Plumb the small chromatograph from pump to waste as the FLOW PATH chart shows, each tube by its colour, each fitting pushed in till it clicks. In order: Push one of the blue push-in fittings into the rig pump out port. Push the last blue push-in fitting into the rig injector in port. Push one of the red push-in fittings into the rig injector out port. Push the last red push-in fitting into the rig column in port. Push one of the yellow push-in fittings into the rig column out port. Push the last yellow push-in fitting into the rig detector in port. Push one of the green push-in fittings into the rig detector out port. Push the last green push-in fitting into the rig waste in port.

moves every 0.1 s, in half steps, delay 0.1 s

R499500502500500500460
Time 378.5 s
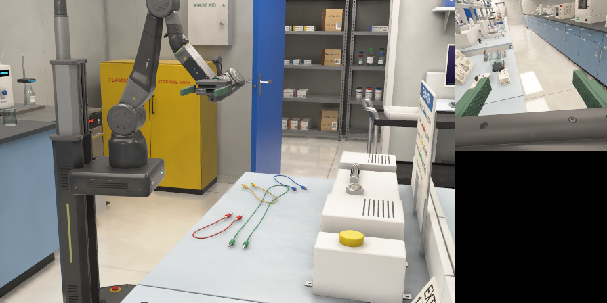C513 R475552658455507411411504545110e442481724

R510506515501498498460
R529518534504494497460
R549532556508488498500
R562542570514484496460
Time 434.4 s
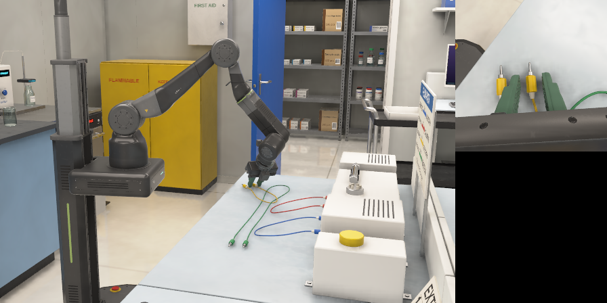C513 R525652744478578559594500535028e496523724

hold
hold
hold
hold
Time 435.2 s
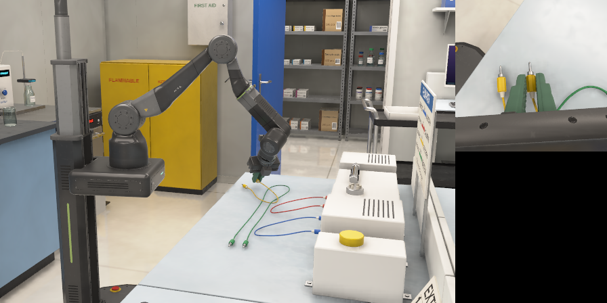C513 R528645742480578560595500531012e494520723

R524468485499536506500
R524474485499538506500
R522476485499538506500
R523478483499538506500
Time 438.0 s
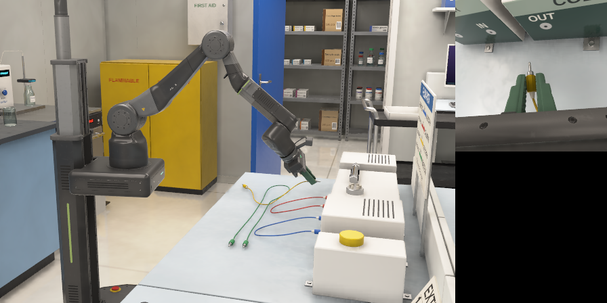C513 R579638708564574520490534407012e490516714

R541512479505526496500
R539510482504516497500
R525508488501508498500
R506500497
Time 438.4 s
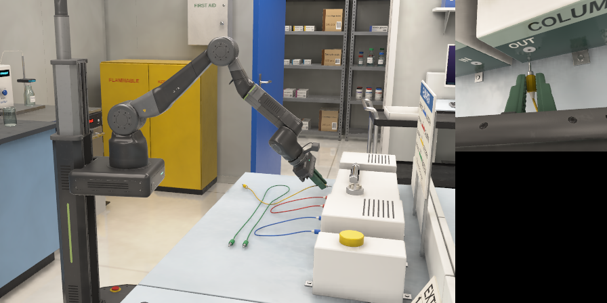C513 R587641704568572511475537411012e494522715

hold
hold
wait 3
R498500499
hold
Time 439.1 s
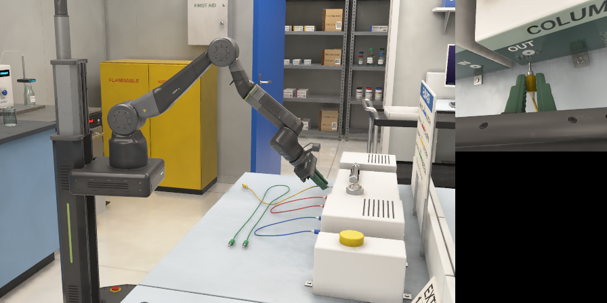C513 R588641704569572510474537411012e495522716

hold
hold
R508498498
R518498496
R518498496
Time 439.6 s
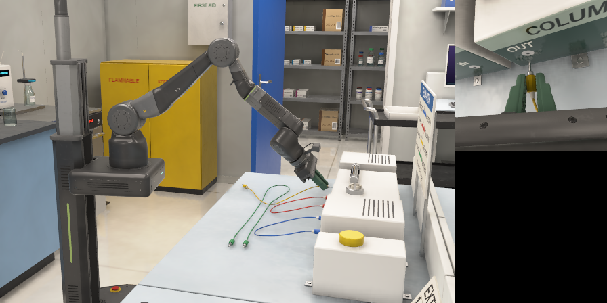C513 R589641703569572510474537411012e495523715

R515498497
R514498496
R517498493
R523498492500502500500
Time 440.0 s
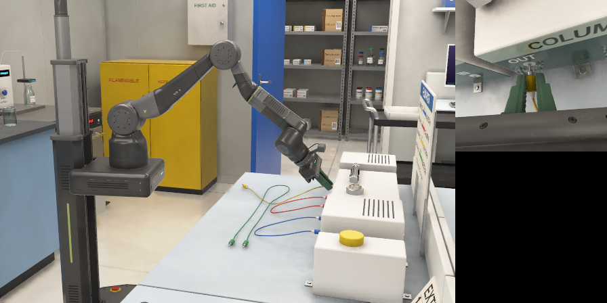C513 R592641702568572511475537411012e496525716

R523500492
R520500493
hold
hold
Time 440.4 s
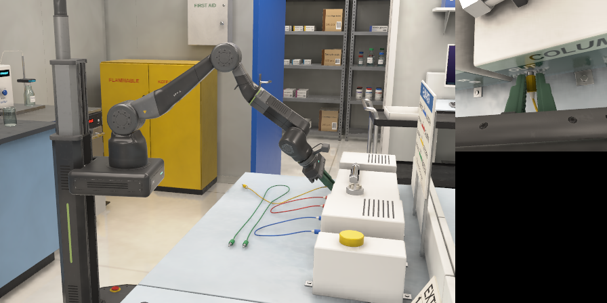C513 R595641702568573511474537411012e498527716

hold
R506500497
R501498498
R498498499
R494498499
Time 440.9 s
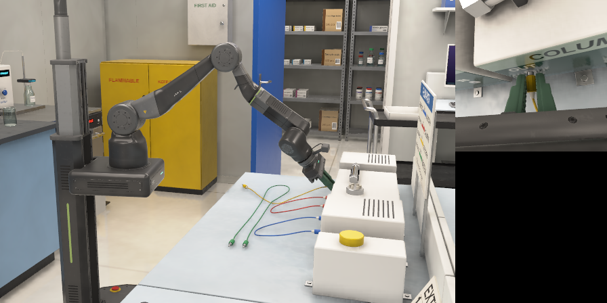C513 R595641702568573511474537411012e497527716

R494498499
hold
hold
R494498499500500500516
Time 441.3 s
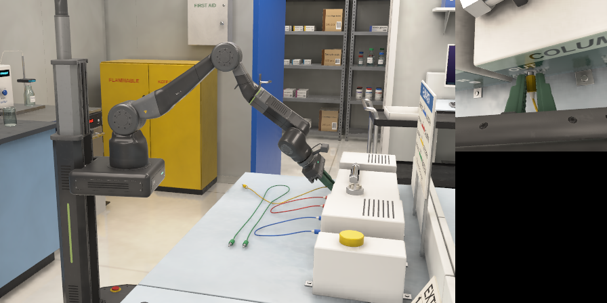C513 R595641702569572510474537411012e497526716

hold
hold
hold
hold
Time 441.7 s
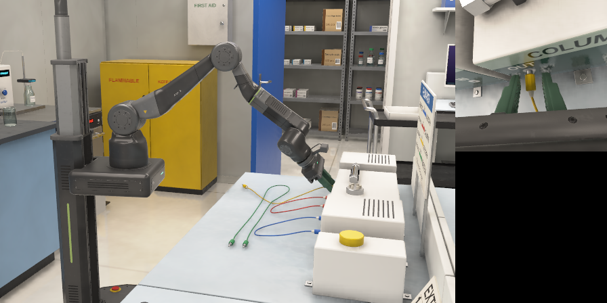C513 R594641702569572510474538411028e497526716

hold
hold
hold
R477478508500498500500
R456458515499494502500
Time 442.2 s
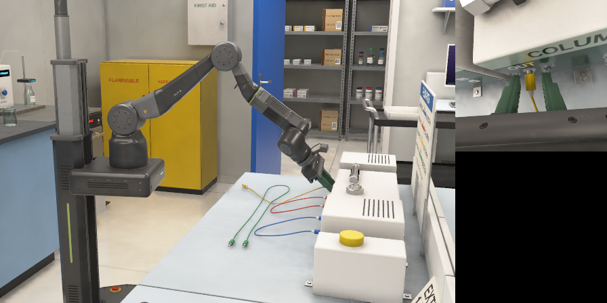C513 R594641702568572510474537411028e497526716

R449454518496482503500
R453468520494470503500
R457478520492464502500
R458480518493462501500
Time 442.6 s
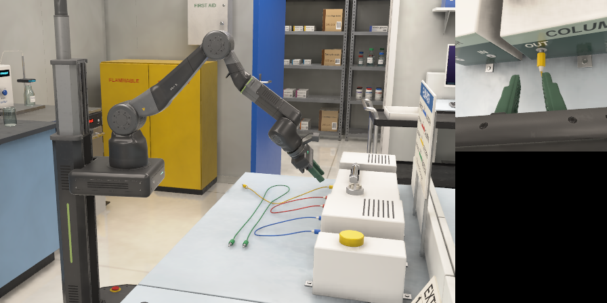C513 R583632706565574518488534407028e490516715

R461482518496460500500
R460486519496460500500
R458488518495462497500
R457488520495462497500
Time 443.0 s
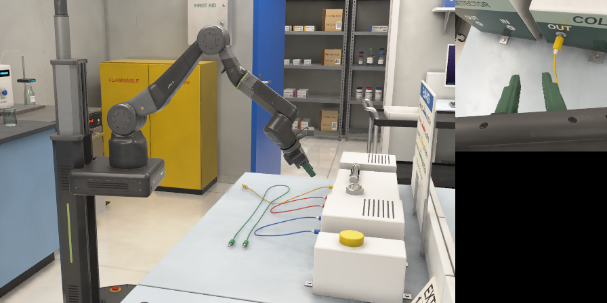C513 R575629710558575533516529406028e486512713

R457490520496462498500
R457494520496462498500
R456494519496460495500
R456494519496460495500
